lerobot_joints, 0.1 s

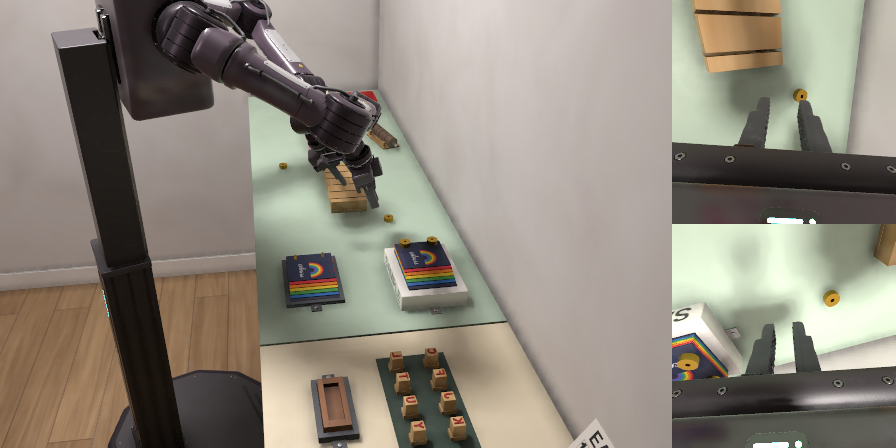R joints 56 41 -85 96 -57 -41 -24, 498 -146 119, 34 0 -94, 41 90 15, 17. L joints 73 14 -113 90 -46 -45 41, 496 -14 125, 52 -8 -85, 76 -41 50, 28. Torso joints 946. Base. Camera -224 -1415 913, 38 77 -51, 90 -44 -2
{"right_j1.pos": 56.0, "right_j2.pos": 40.6, "right_j3.pos": -85.2, "right_j4.pos": 95.6, "right_j5.pos": -56.5, "right_j6.pos": -41.0, "right_j7.pos": -23.6, "right_grip.pos": 15, "left_j1.pos": 73.0, "left_j2.pos": 14.1, "left_j3.pos": -112.7, "left_j4.pos": 90.3, "left_j5.pos": -46.2, "left_j6.pos": -45.4, "left_j7.pos": 40.8, "left_grip.pos": 25, "t1.pos": 945.6, "forward.pos": 0.0, "left.pos": 0.0, "turn_left.pos": 0.0}

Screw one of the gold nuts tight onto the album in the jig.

{"right_j1.pos": 55.9, "right_j2.pos": 40.9, "right_j3.pos": -85.2, "right_j4.pos": 96.2, "right_j5.pos": -56.4, "right_j6.pos": -41.2, "right_j7.pos": -23.5, "right_grip.pos": 15, "left_j1.pos": 72.9, "left_j2.pos": 14.1, "left_j3.pos": -112.6, "left_j4.pos": 90.6, "left_j5.pos": -46.5, "left_j6.pos": -45.8, "left_j7.pos": 41.2, "left_grip.pos": 25, "t1.pos": 945.6, "forward.pos": 22.2, "left.pos": 4.5, "turn_left.pos": 5.2}
